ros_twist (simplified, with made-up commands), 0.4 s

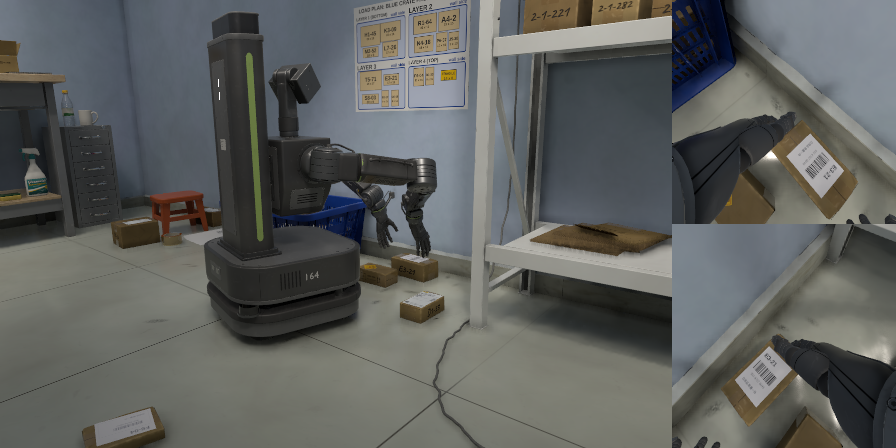R 577 25 163, 6 76 -65, 42 -60 -68, 31, tips 57 74 72, 27 113 89, 5 121 93, -18 115 89, -40 96 78. L 561 101 163, 39 -66 -64, -12 -73 68, 31, tips 57 -74 72, 27 -113 89, 5 -121 93, -18 -115 90, -40 -96 78. Base. Camera -638 -1471 673, 49 84 -22, 86 -51 -3

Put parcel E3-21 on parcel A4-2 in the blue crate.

right_twist: {linear: {x: 0.043, y: -0.013, z: 0.001}, angular: {x: 0.02, y: -0.06, z: -0.04}}
right_gripper: {position: 0.031}
right_thumb: {thumb_x: 0.000, thumb_y: 0.000, thumb_z: 0.000}
right_index: {index_x: 0.000, index_y: 0.000, index_z: 0.000}
right_middle: {middle_x: 0.000, middle_y: 0.000, middle_z: 0.000}
right_ring: {ring_x: 0.000, ring_y: 0.000, ring_z: 0.000}
right_little: {little_x: 0.000, little_y: 0.000, little_z: 0.000}
left_twist: {linear: {x: 0.045, y: -0.004, z: 0.000}, angular: {x: 0.02, y: -0.05, z: -0.01}}
left_gripper: {position: 0.031}
left_thumb: {thumb_x: 0.000, thumb_y: 0.000, thumb_z: 0.000}
left_index: {index_x: 0.000, index_y: 0.000, index_z: 0.000}
left_middle: {middle_x: 0.000, middle_y: 0.000, middle_z: 0.000}
left_ring: {ring_x: 0.000, ring_y: 0.000, ring_z: 0.000}
left_little: {little_x: 0.000, little_y: 0.000, little_z: 0.000}
cmd_vel: {linear: {x: 0.000, y: 0.000}, angular: {z: 0.000}}
